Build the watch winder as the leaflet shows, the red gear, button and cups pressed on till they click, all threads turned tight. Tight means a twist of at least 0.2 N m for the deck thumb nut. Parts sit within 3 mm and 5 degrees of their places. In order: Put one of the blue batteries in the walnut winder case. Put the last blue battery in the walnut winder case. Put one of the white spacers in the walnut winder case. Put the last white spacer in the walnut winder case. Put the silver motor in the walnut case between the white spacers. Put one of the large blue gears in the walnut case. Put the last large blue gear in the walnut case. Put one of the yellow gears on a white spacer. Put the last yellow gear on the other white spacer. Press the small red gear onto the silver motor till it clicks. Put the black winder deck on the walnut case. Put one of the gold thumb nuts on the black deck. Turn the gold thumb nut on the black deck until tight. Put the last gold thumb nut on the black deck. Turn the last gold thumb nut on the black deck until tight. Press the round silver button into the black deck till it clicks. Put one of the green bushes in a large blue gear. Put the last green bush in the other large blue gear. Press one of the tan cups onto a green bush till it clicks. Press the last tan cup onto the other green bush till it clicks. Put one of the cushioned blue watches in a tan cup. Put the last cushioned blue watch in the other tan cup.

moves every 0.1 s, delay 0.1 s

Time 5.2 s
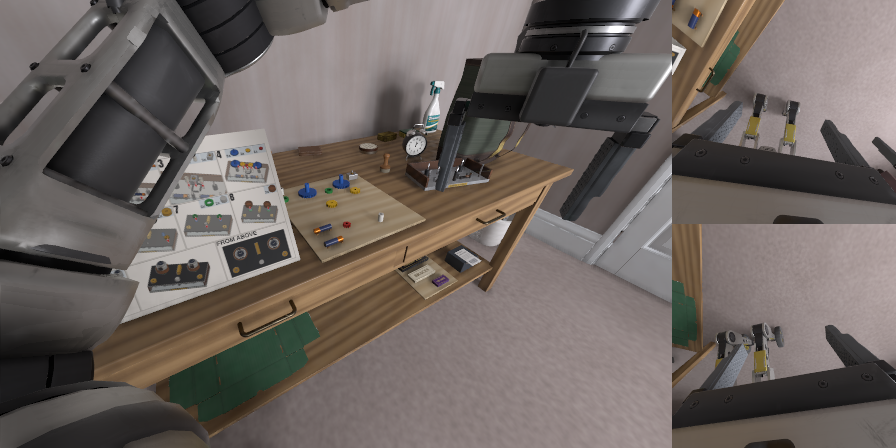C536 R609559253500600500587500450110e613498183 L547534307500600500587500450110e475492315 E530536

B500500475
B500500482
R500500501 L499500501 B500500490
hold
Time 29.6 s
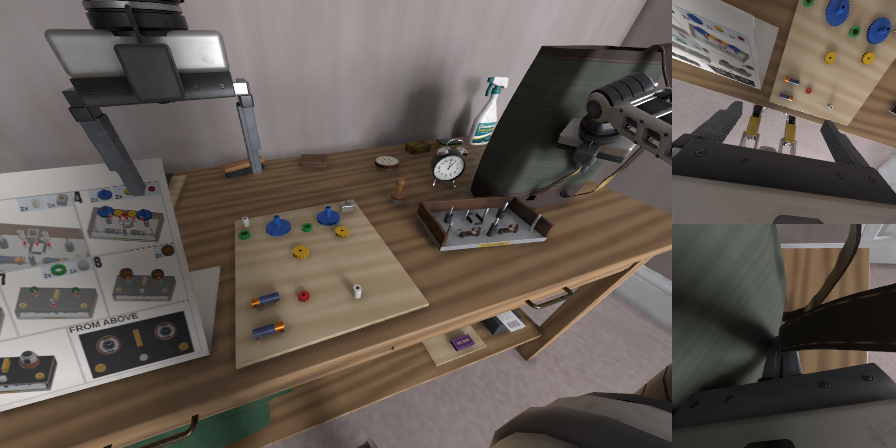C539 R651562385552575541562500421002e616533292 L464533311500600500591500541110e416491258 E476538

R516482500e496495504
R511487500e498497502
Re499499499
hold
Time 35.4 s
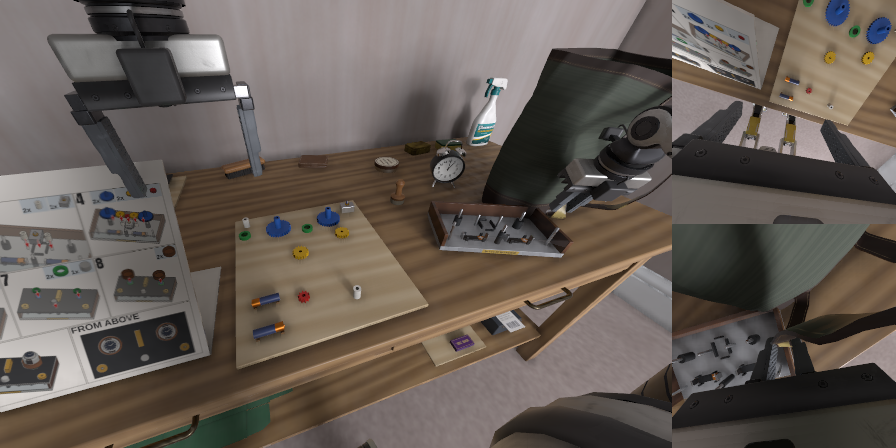C538 R632579365505594535599500487021e624532274 L464533311500600500591500541110e416492259 E476538

R500501499499499500500
hold
R500500500
hold
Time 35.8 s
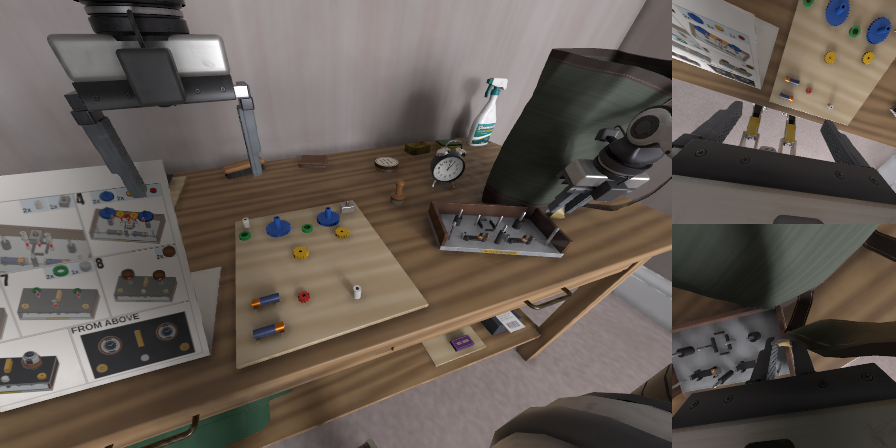C538 R631580365503594534600500490021e624532274 L464533311500600500591500541110e416492259 E476538

hold
R500500500500500500540
R500500500500500500540
R500500500500500500535
hold
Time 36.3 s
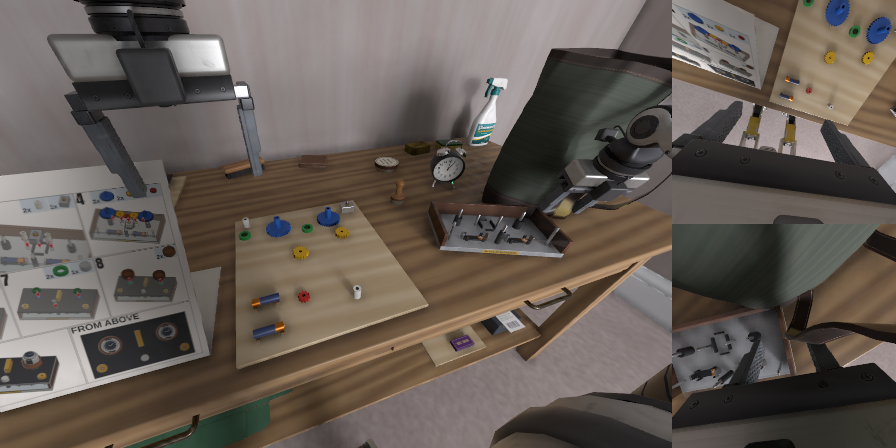C538 R631580365503594534600500490061e624532275 L464533311500600500591500541110e416492259 E476538

hold
hold
hold
hold
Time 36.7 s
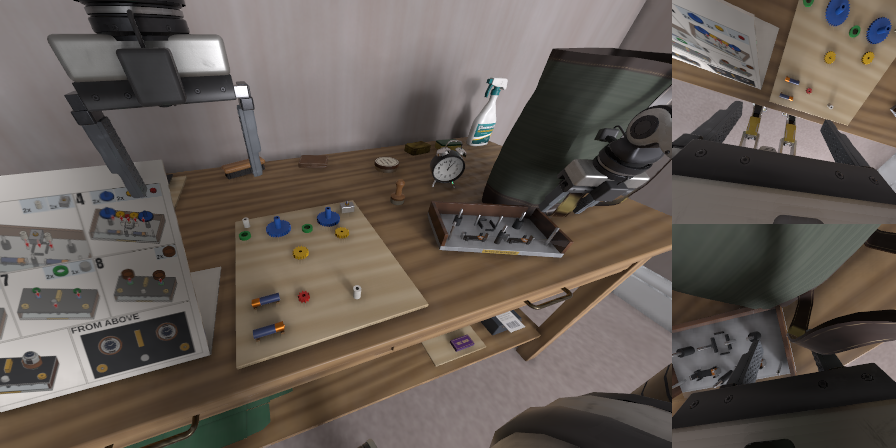C538 R631580365503594534600500490062e624532275 L464533311500600500591500541110e416492259 E476538

hold
hold
hold
hold
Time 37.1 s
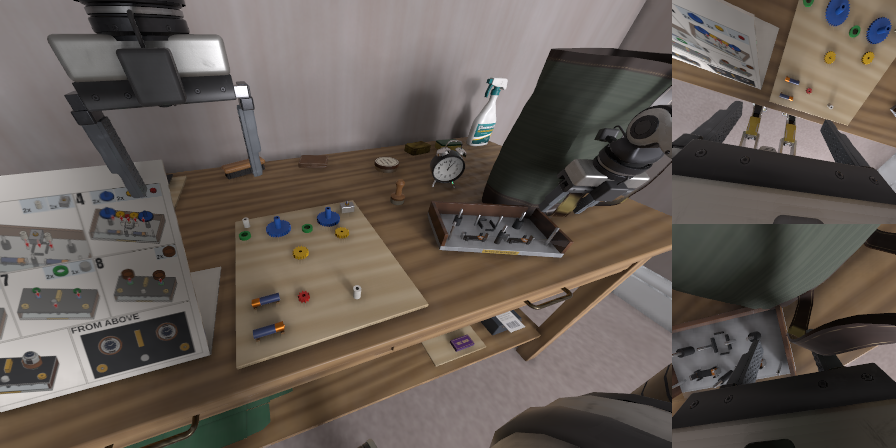C538 R631580365503594534600500490062e624532274 L464533311500600500591500541110e416492259 E476538

hold
hold
hold
hold
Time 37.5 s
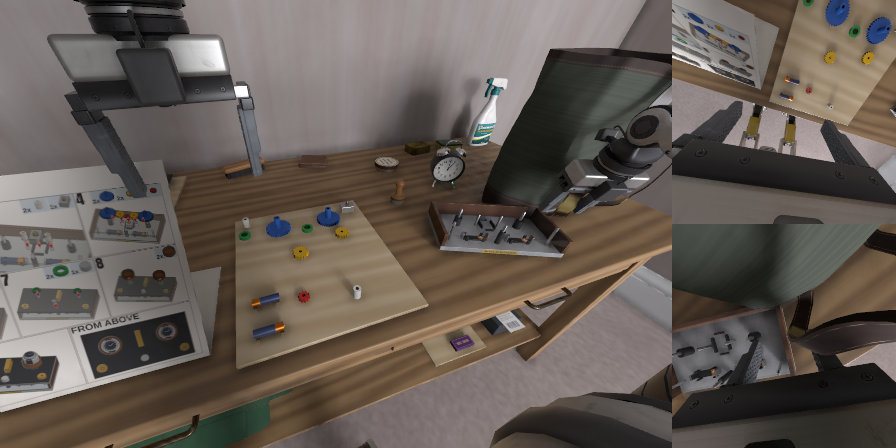C538 R631580365503594534600500490062e624532274 L464533311500600500591500541110e416492259 E476538

R500501495
R500501490
R500501484
R499501482500499500500e505503481
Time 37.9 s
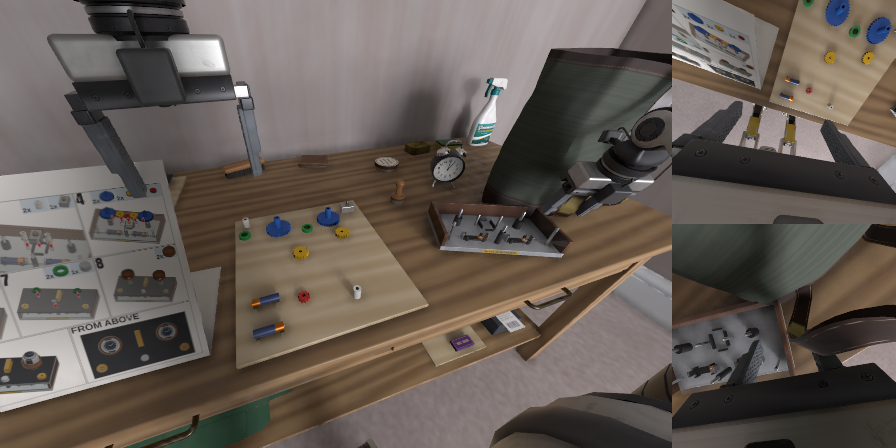C538 R631580362503594534600500490062e624532272 L464533311500600500591500541110e416492259 E476538

R500501485e503503484
R500501490
R500501494500500500500
R500500497
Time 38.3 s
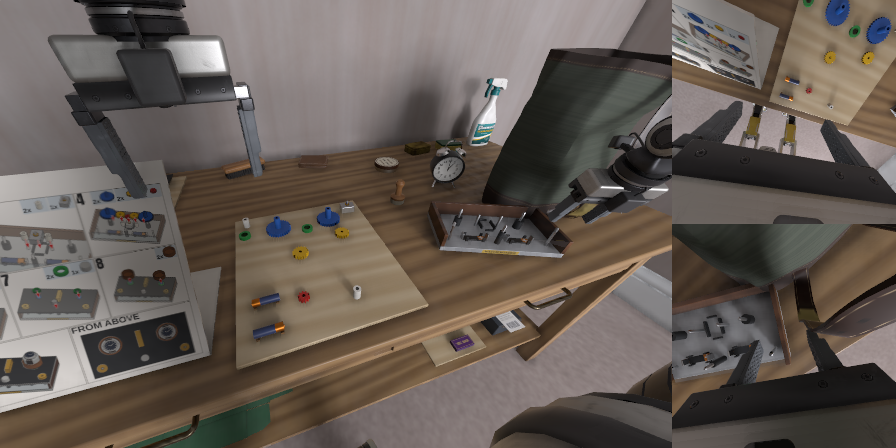C539 R631580356503594534600500491062e626532266 L464533311500600500591500541110e416492259 E476538

R500500498
hold
hold
hold
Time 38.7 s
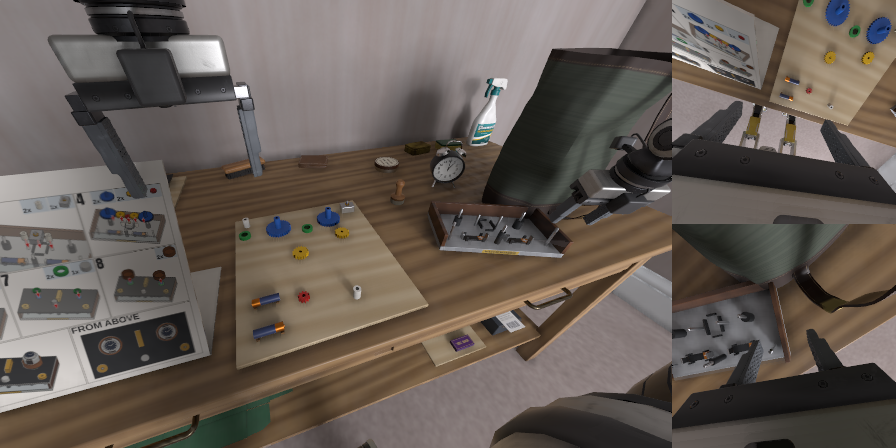C538 R631580356503594534600500491062e626532265 L464533311500600500591500541110e416492259 E476538

hold
hold
hold
hold
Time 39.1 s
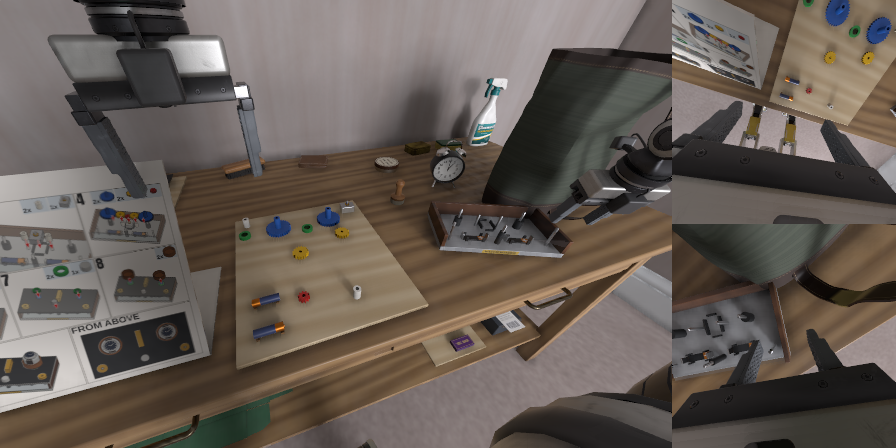C538 R631580356503594534600500491062e626532265 L464533311500600500591500541110e416492259 E476538

hold
hold
hold
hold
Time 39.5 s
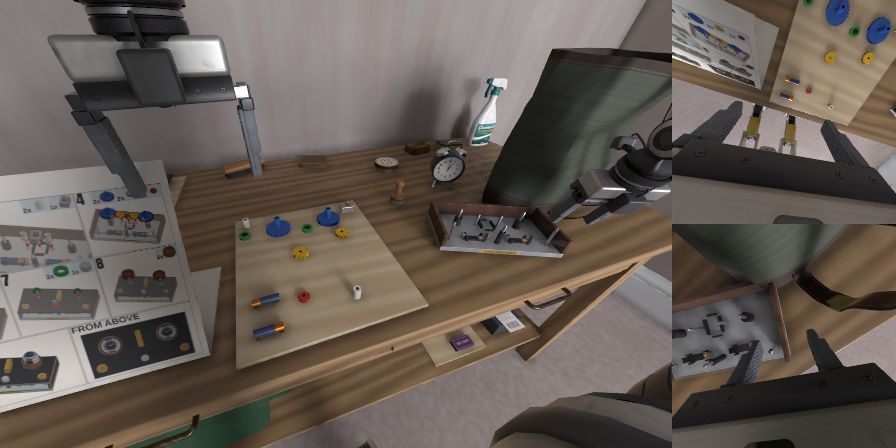C538 R631580356503594534600500491062e626532265 L464533311500600500591500541110e416492259 E476538

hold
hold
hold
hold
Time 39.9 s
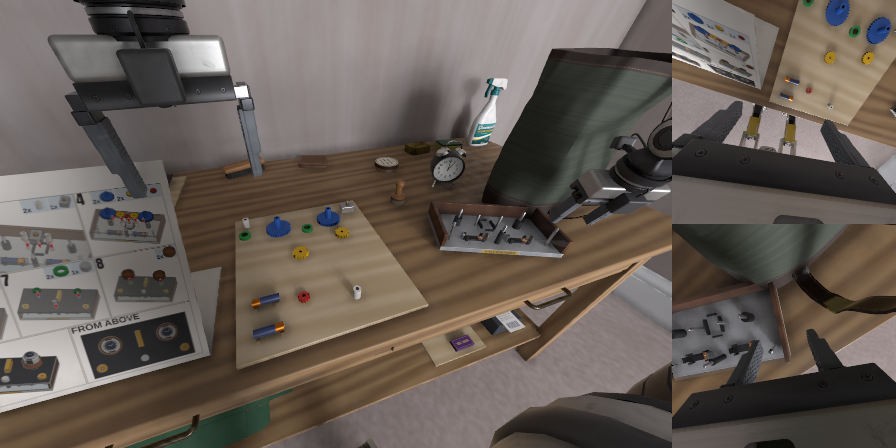C538 R631580356503594534600500491062e626532265 L464533311500600500591500541110e416492259 E476538

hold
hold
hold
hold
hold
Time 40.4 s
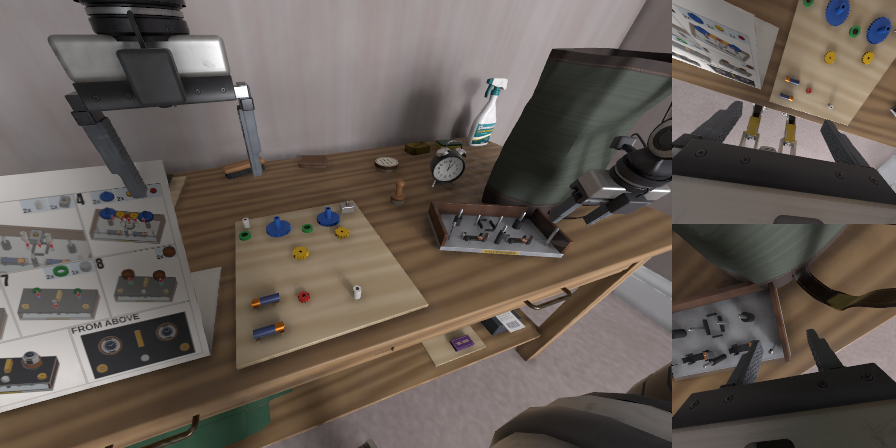C538 R631580356503594534600500491062e626532265 L464533311500600500591500541110e416492259 E476538

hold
R499503504500500500470
R499506509500500500460
R499510514500500500470
R499513515
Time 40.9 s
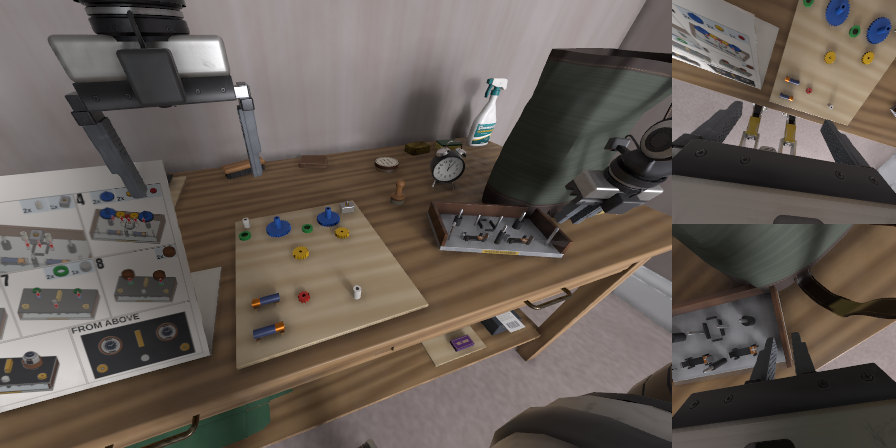C538 R631582358503594534600500491020e625532267 L464533311500600500591500541110e416492259 E476538

R500515511
R500516507
R500516503
R500516501
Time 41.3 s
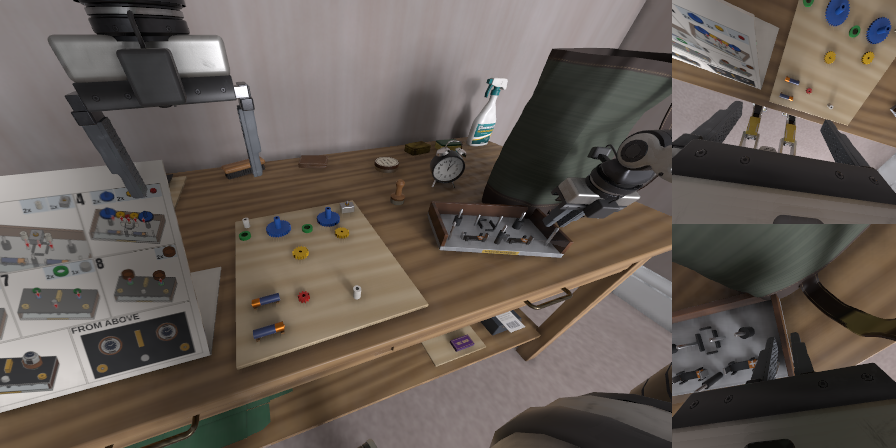C538 R631589362503594534600500491020e624533272 L464533311500600500591500541110e416492259 E476538

R500515500
R500512500
R500506500
hold
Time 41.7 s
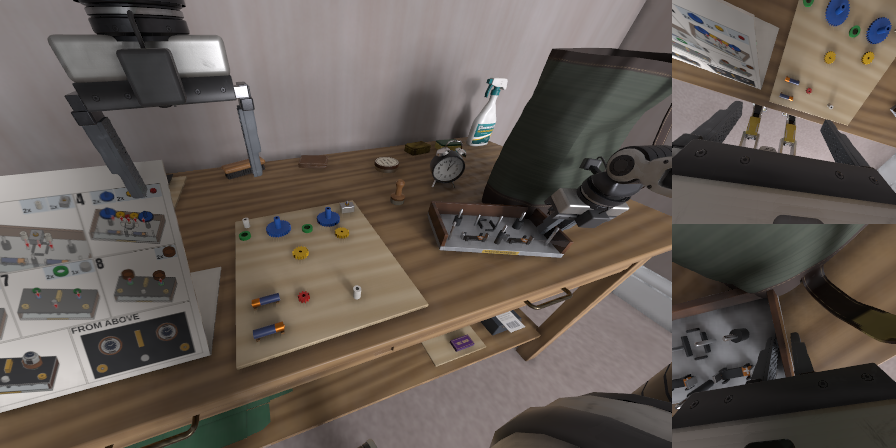C539 R631594363503594534600500491020e624533272 L464533311500600500591500541110e416492259 E476538

hold
R500500500500500500480
hold
hold
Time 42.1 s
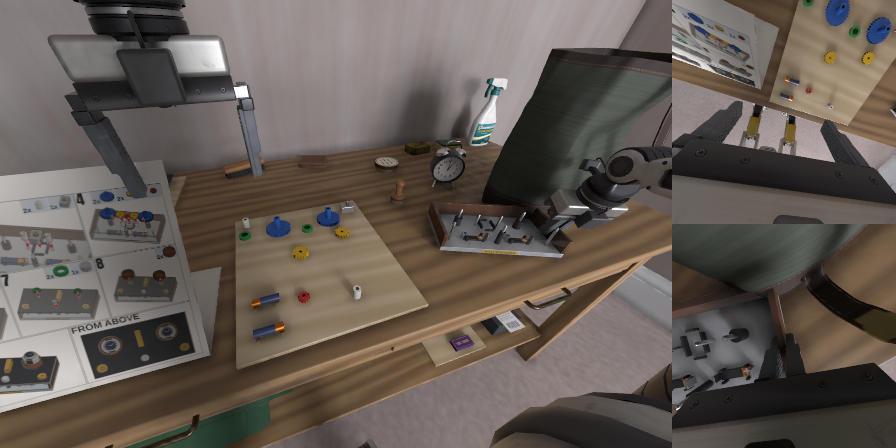C538 R631595363503594534600500491007e624533272 L464533311500600500591500541110e416492259 E476538

hold
R501500500500499500500
R501500502500498500500
R501500506500497500500
R502499512500494500500
R503499519500492500500
R503498523501490500500
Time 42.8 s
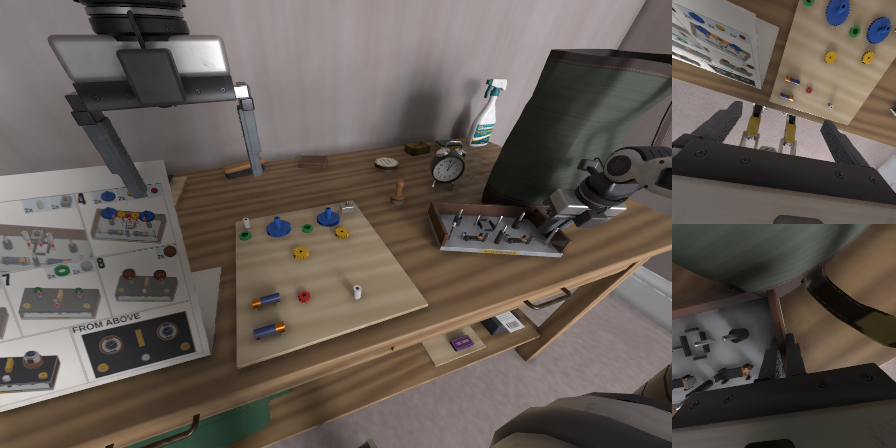C538 R631595364502594533600500493008e624533275 L464533311500600500591500541110e416492259 E476538

R503497524502489500500
R503496524503489500500
R504495523503489501500
R505495522503490500500
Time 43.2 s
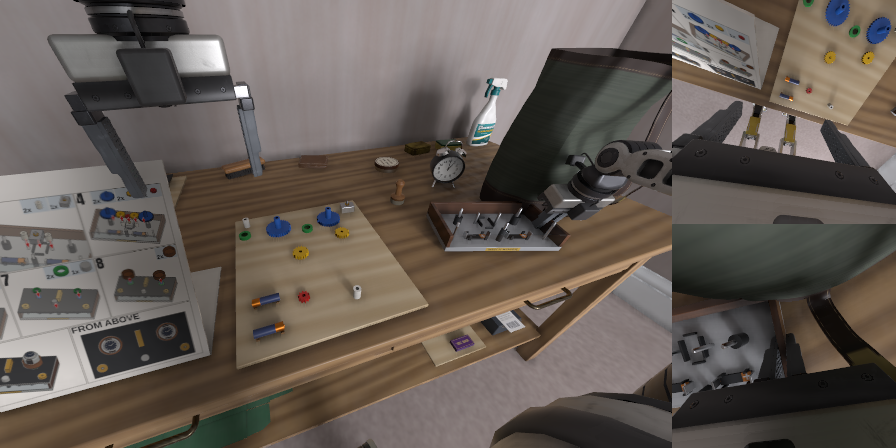C538 R632596371499595532600500504008e621534283 L464533311500600500591500541110e416492259 E476538

R505495521502490500500
R505495517502492500500
R506495513503494500500
R505495508
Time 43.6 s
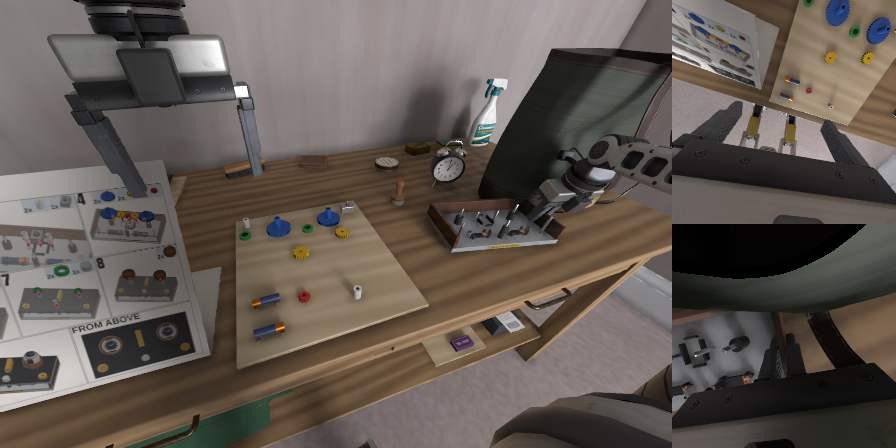C538 R633596378496595532599500513008e616535291 L464533311500600500591500541110e416492259 E476538

hold
hold
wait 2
R503492501
R502490500502500500500
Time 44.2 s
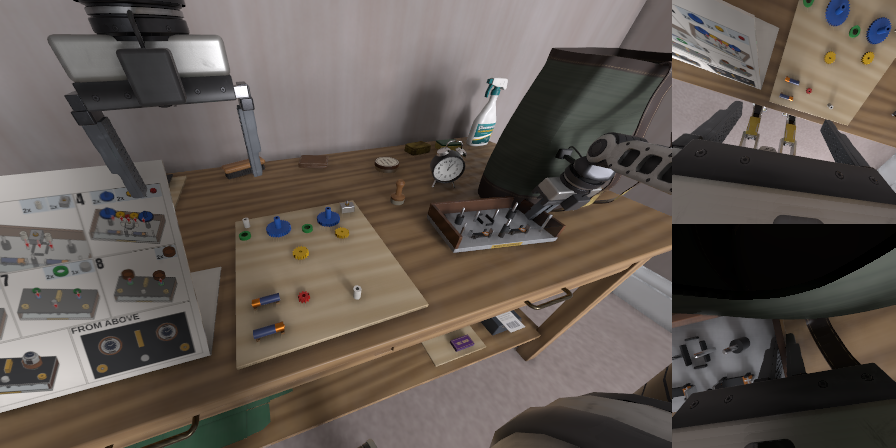C539 R633596379495594533599500516008e615535293 L464533311500600500591500541110e416492259 E476538

R502488496502501500500
R502487492502503500500
R502487487501505500500
R502488485501506501500
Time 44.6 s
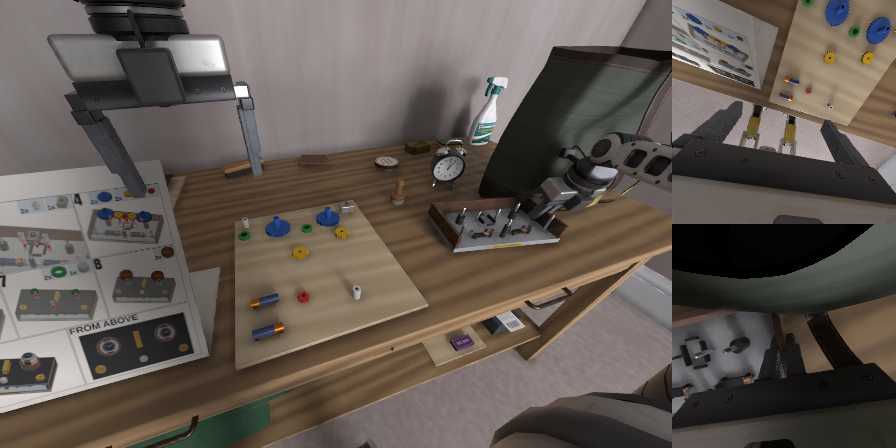C539 R633595377497594533599499512008e617535290 L464533311500600500591500541110e416492258 E476538

R501489483501506501500
R500489483501506501500
R500489486502505501500
R499489490502503501500
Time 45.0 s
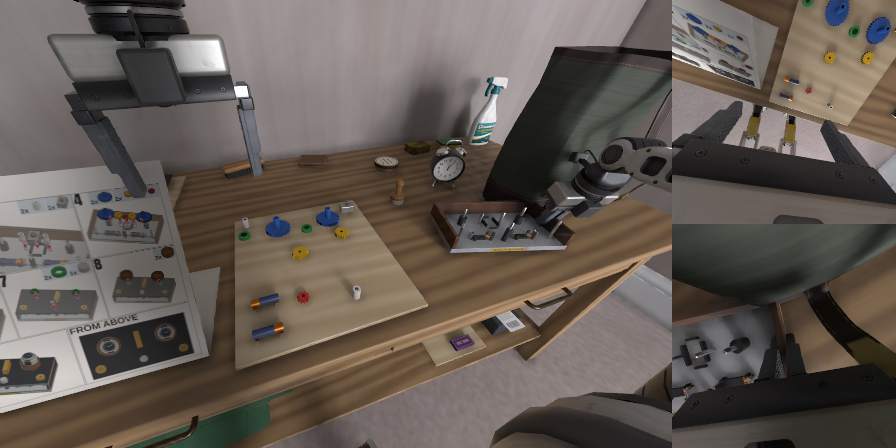C539 R634595370500594533600499502008e620534282 L464533311500600500591500541110e416492258 E476538

hold
hold
hold
hold
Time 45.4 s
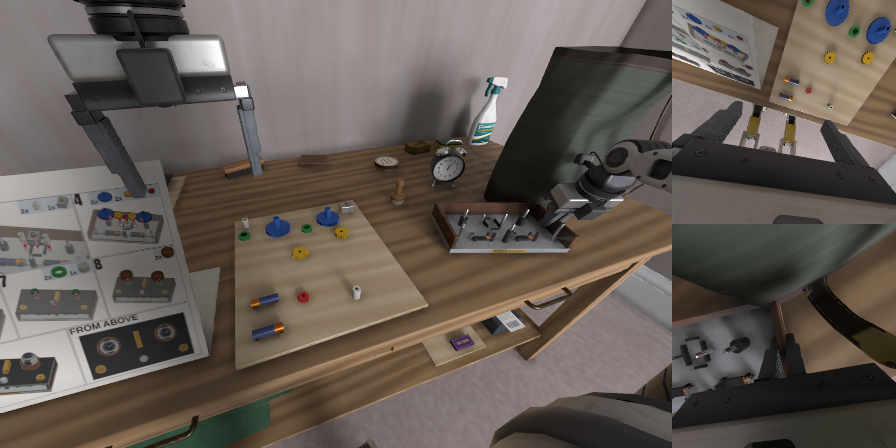C539 R634595369501594533600499500008e622533279 L464533311500600500591500541110e416492258 E476538

hold
hold
hold
hold
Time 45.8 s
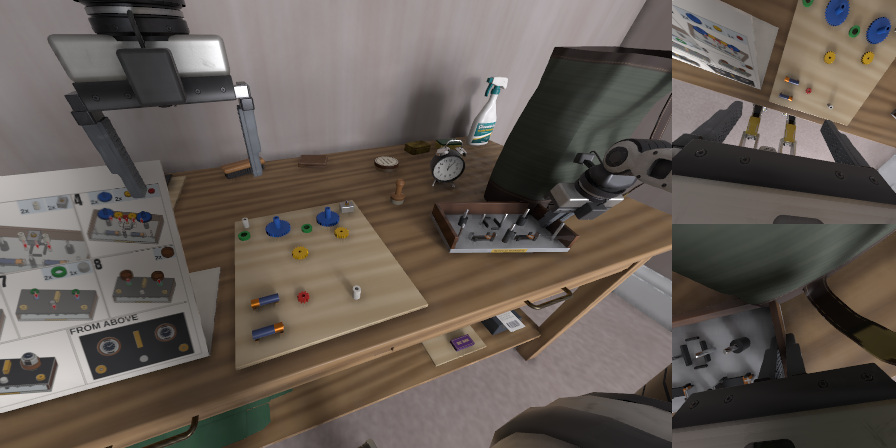C539 R634594369501594534600499500008e621533279 L464533311500600500591500541110e415492258 E476538

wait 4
R498488499
R498485498
R498483498
R498483498
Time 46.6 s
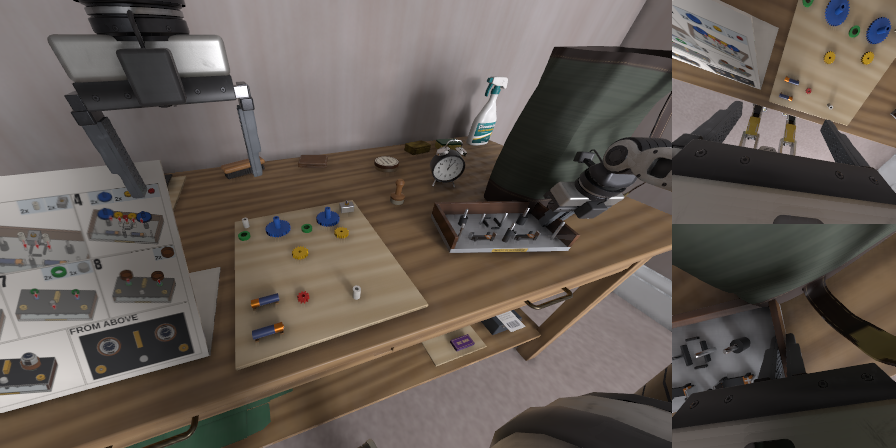C539 R634593369503594534600497500008e622533279 L464533311500600500591500541110e415492258 E476538

R498478497
hold
hold
hold
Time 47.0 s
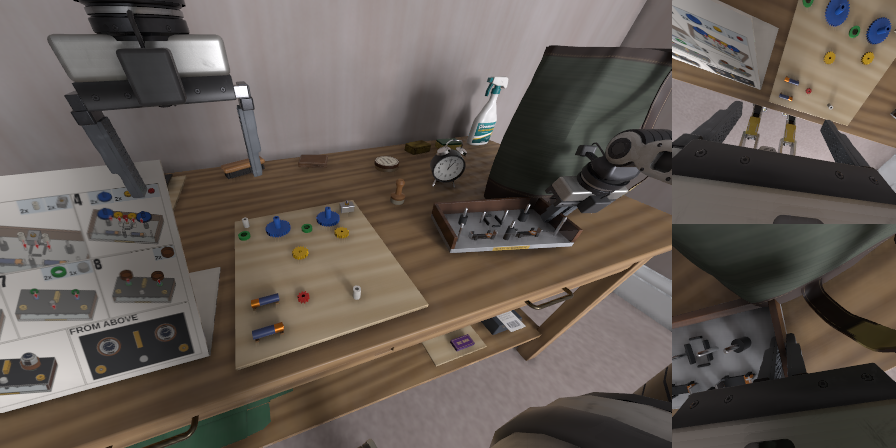C539 R634590369504594534600496500009e622533278 L464533311500600500591500541110e416492258 E476538

R500488497
hold
hold
hold
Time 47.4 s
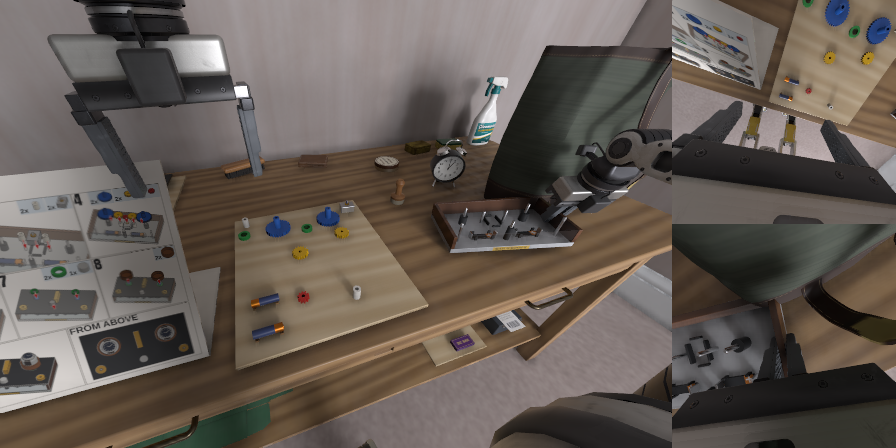C539 R634590369504594534600496500009e622533278 L464533311500600500591500541110e416492258 E476538

hold
hold
hold
hold
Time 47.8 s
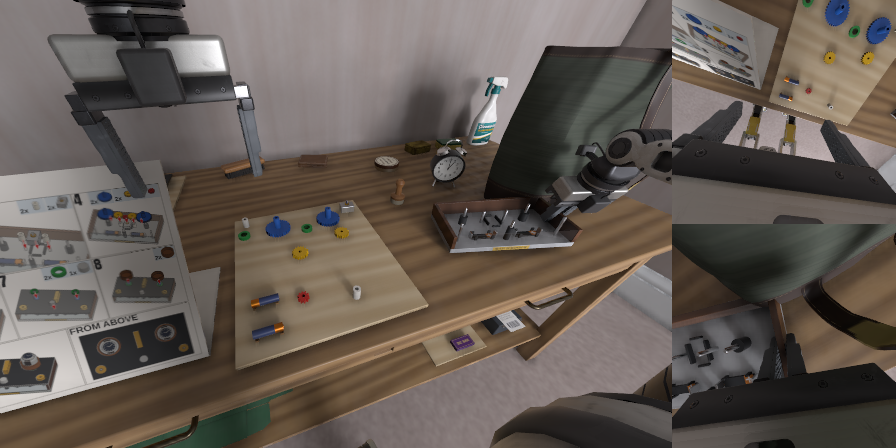C539 R634590369504594534600496500009e622533278 L464533311500600500591500541110e416492258 E476538

hold
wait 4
R499488494501501505500
R498488491501502505500
R495488488500504504500
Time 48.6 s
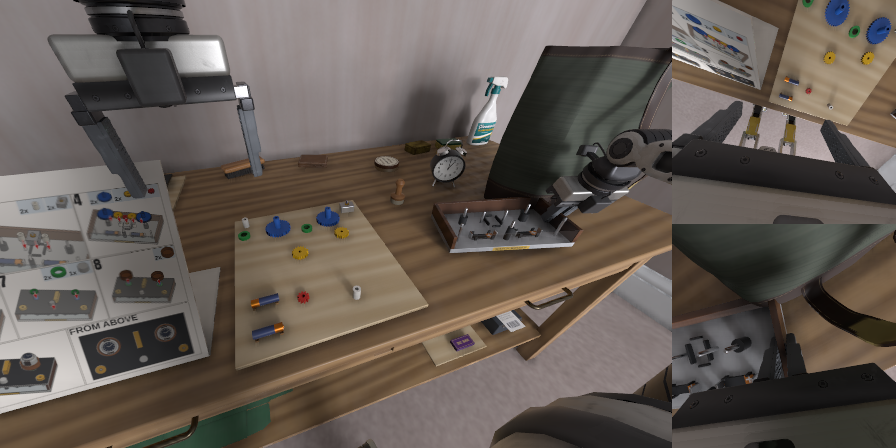C539 R634590368504594534600496499009e622533278 L464533311500600500591500541110e415492258 E476538

R492489486500505504500e505502487
R490489487500504505500
R490489490500503506500
R491489494
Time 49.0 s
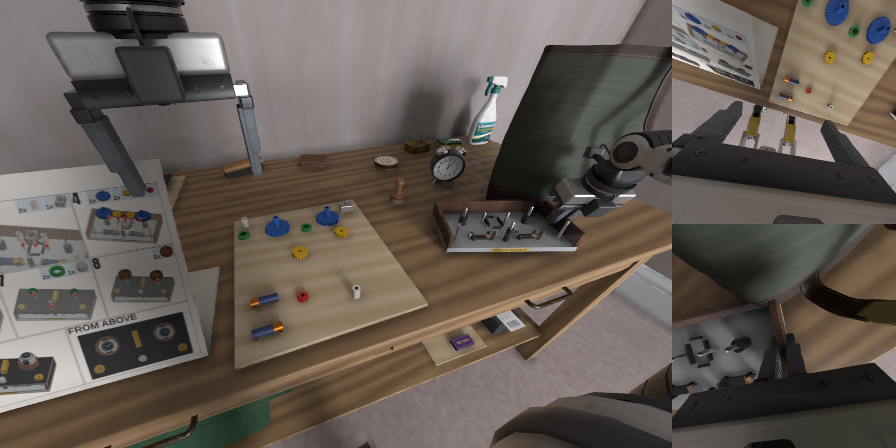C539 R633589364507594534600495492009e623533273 L464533311500600500591500541110e415492258 E476538

hold
hold
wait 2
R494490504501497505500
R496490509501495505500
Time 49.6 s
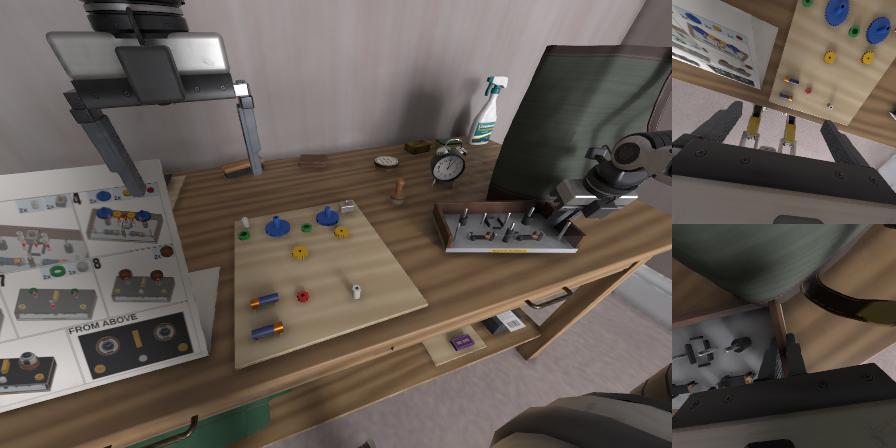C539 R633589363507594534599495491009e624533272 L464533311500600500591500541110e415491258 E476538

R497490515500493505500
R498489517501493505500
R497490517501493505500
R497490517501493505500
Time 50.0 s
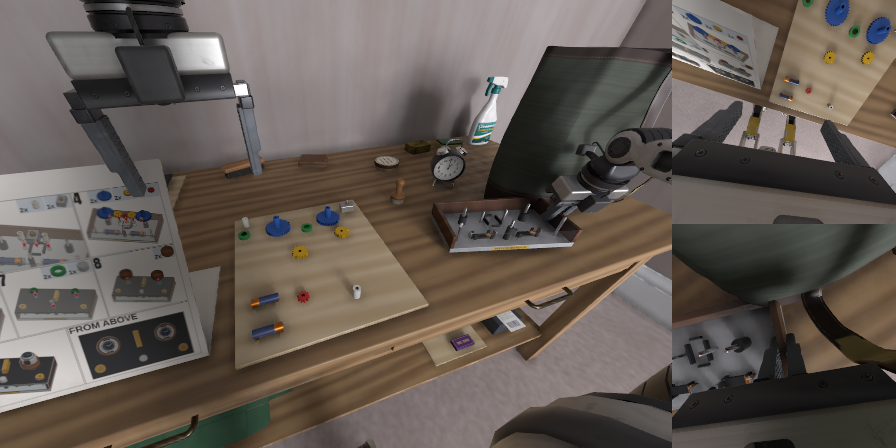C539 R633590369504594534600495501009e622533278 L464533311500600500591500541110e416491258 E476538

R497492517501493505500
R498493517500493505500
R499494516500494505500
R499495513501495504500
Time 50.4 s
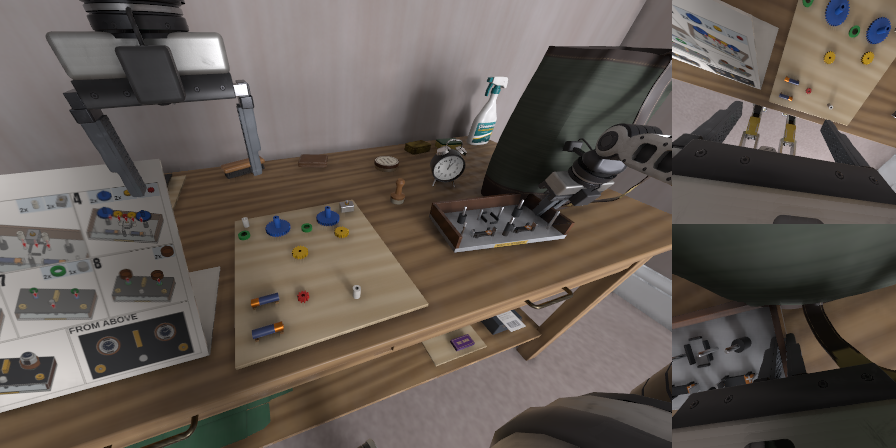C539 R634591377499594533599496513008e618534287 L464533311500600500591500541110e416491258 E476538

R500496509501497504500
R501497506501498504500
R501499503
R501499500
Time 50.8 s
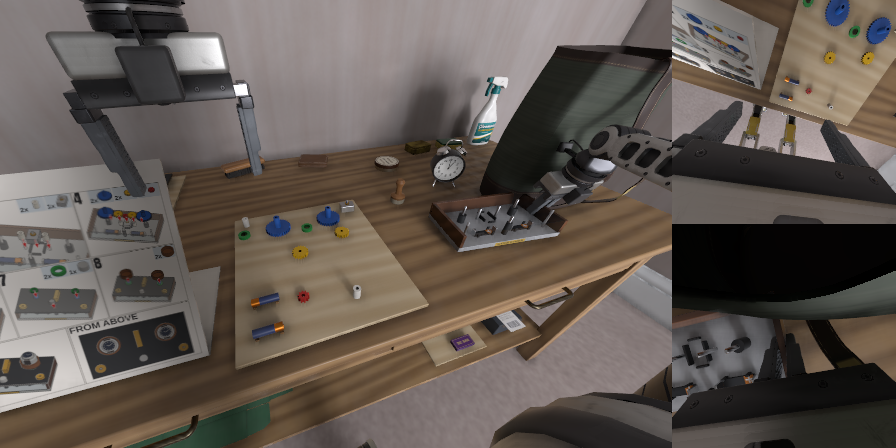C539 R634593382495594533598499519008e614535294 L464533311500600500591500541110e416491258 E476538

R501497499
R501501500501501500514
hold
hold
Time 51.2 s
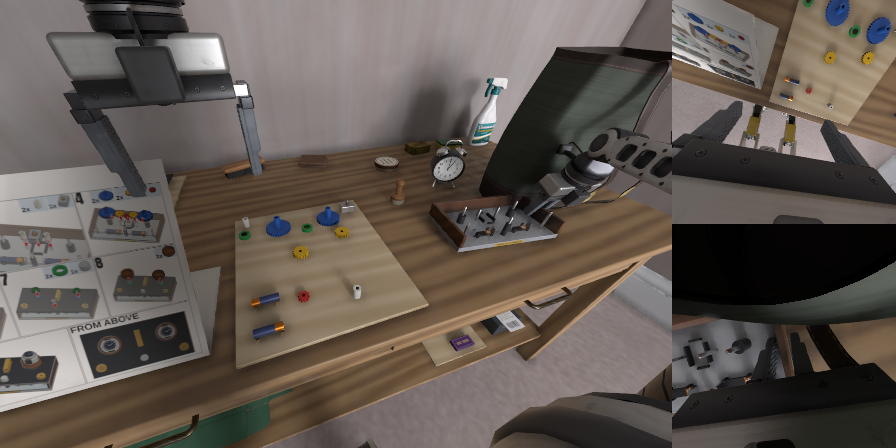C538 R634594383493594534598500519022e613536296 L464533311500600500591500541110e416492259 E476538

R501503498
R500501498
R500495498
R501489497
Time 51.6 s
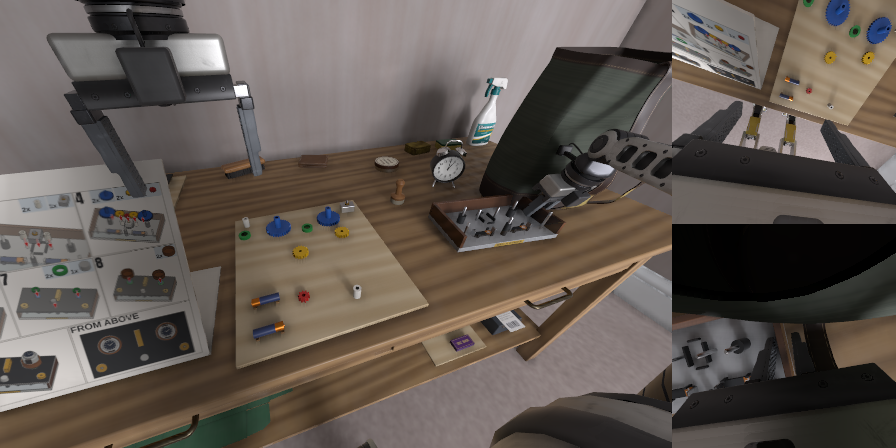C538 R634594382494594534598500518022e613536296 L464533311500600500591500541110e416492259 E476538

R501482496
R501477494
R501475492
R502475489
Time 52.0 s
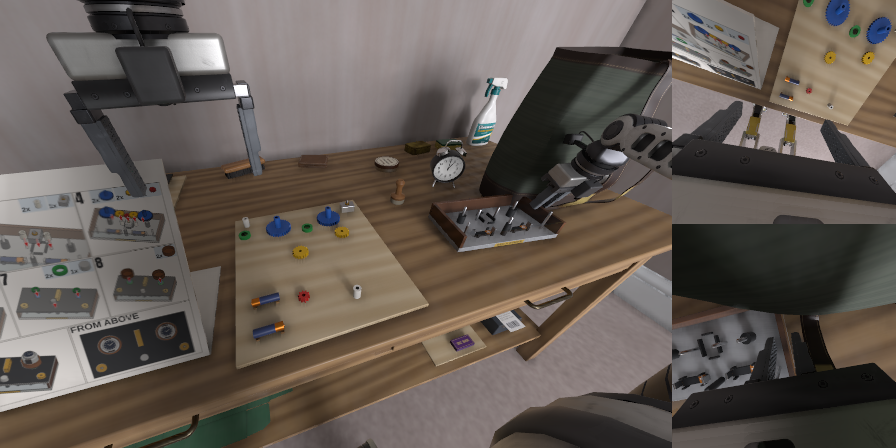C538 R634586380494594534598500518022e615534293 L464533311500600500591500541110e416492259 E476538

R503474483
R504474480
R504481483
R502488490
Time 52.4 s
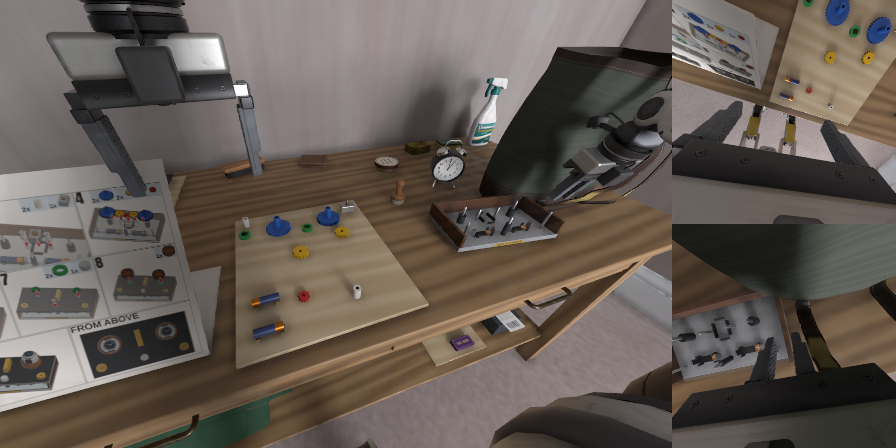C538 R636575373494594534598500518022e619533287 L464533311500600500591500541110e416492259 E476538

R501494495
R500497498
R500499499
hold
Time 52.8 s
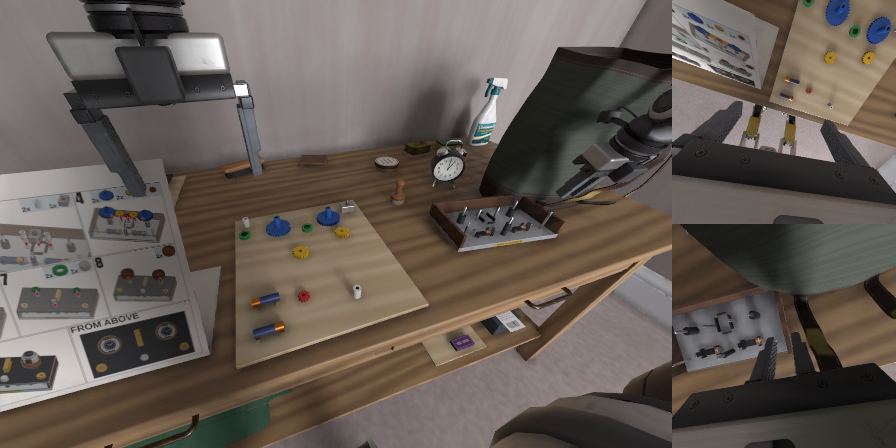C539 R636573371494594534598500518022e620533284 L464533311500600500591500541110e416492259 E476538

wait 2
R494500504
R487500508
R479499509
R475499507
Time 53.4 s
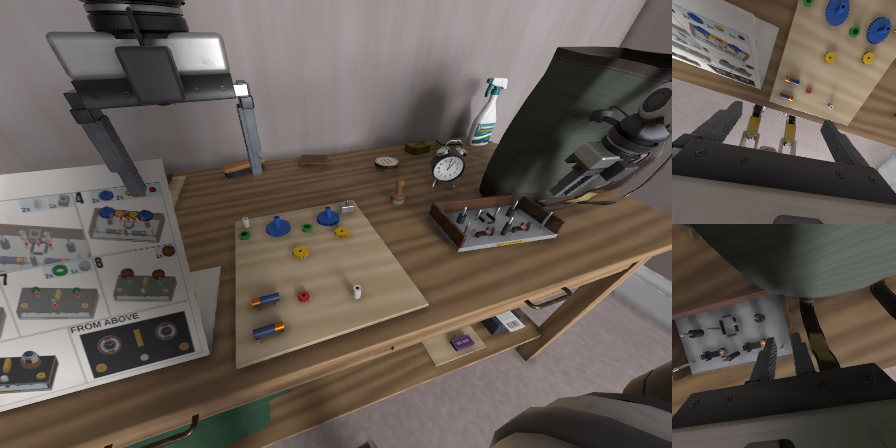C539 R633573373494594534598500518022e620533285 L464533311500600500591500541110e416492259 E476538

R472500502
R471500497
R476500496
R483500497
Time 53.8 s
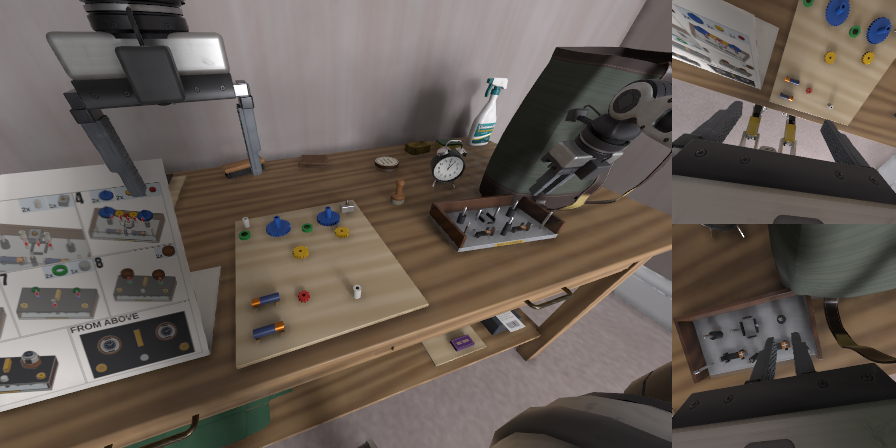C538 R621573373494594534598500518022e620533284 L464533311500600500591500541110e416492259 E476538

R490500498
R496500499
R499500500
R499500500
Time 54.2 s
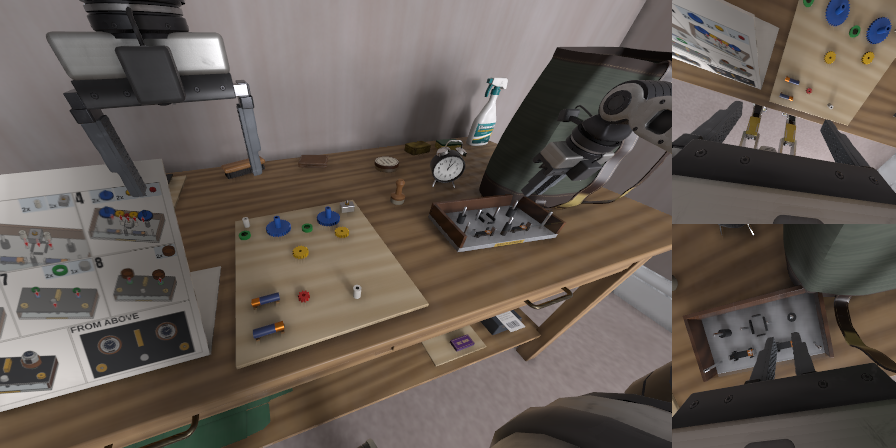C538 R617573373494594534598500518022e621533283 L464533311500600500591500541110e416492259 E476538

hold
hold
hold
hold
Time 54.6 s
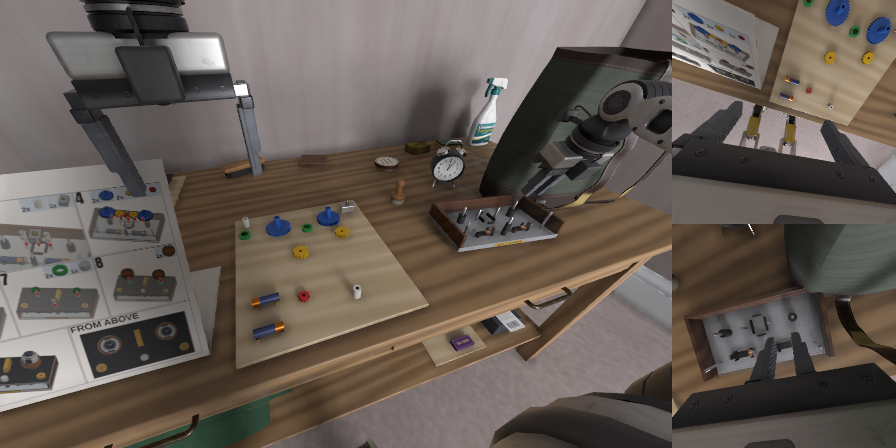C538 R617573373494594534598500518022e621533283 L464533311500600500591500541110e416492259 E476538

hold
hold
hold
hold
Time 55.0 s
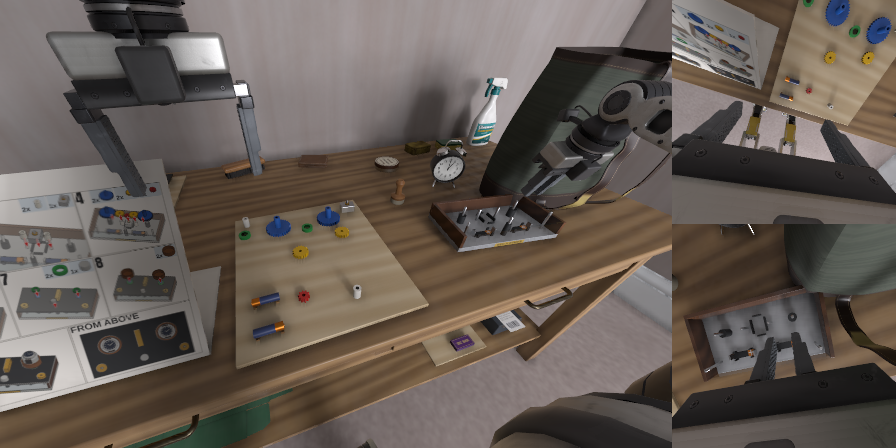C538 R617573373494594534598500518022e621533283 L464533311500600500591500541110e416492259 E476538

hold
hold
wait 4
R497493499
R492487496500500500509
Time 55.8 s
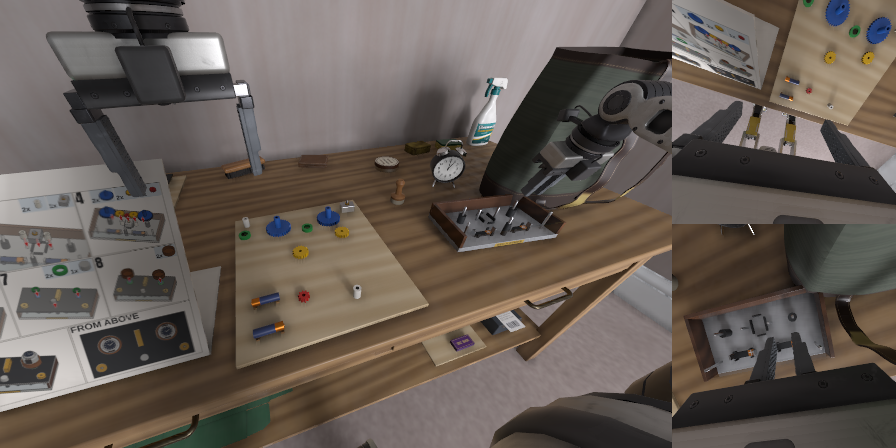C538 R617573373494594534598500518022e621533283 L464533311500600500591500541110e416492259 E476538

R478484490501496500500
R464485484501491500515
R455487480501489501500
R452489478501489501509
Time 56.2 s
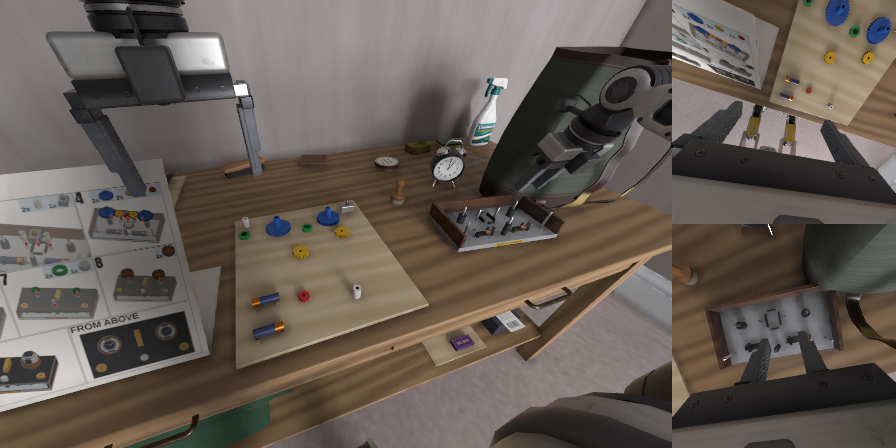C538 R608567369492594534597500524039e622532280 L464533311500600500591500541110e416492259 E476538

R450490478502489501500
R451491478502489501508
R451491478501489502500
R451491477501489502508
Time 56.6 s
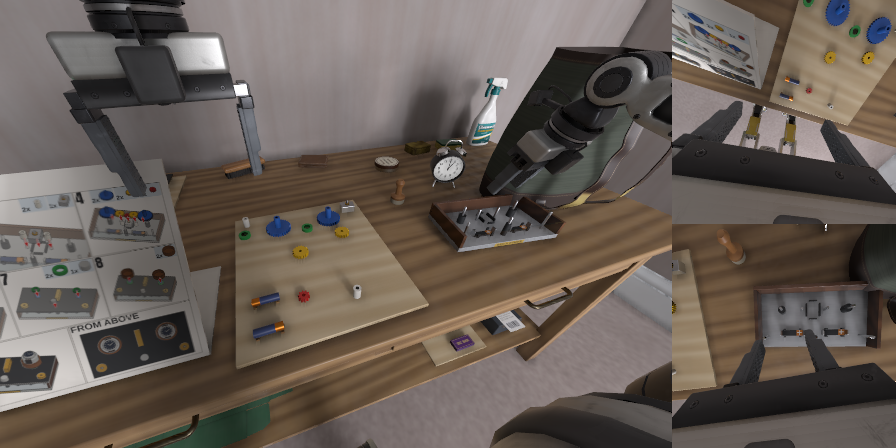C538 R587562359485592535592499540056e623532277 L464533311500600500591500541110e416492259 E476538

R450490478501489501500
R451490478501489501508
R452491479501489501500
R456492480501490501503
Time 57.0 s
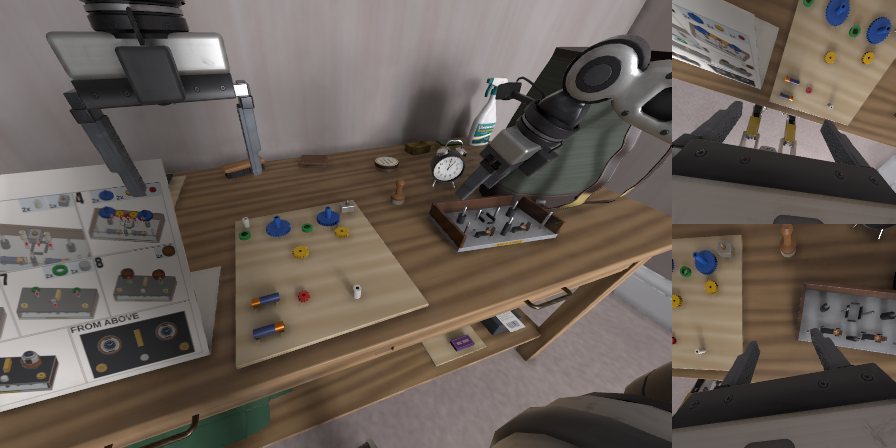C538 R566558349478591534584500554072e622532279 L464533311500600500591500541110e416492259 E476538

R466493485501493501500
R478496490501495501500
R490498495
hold
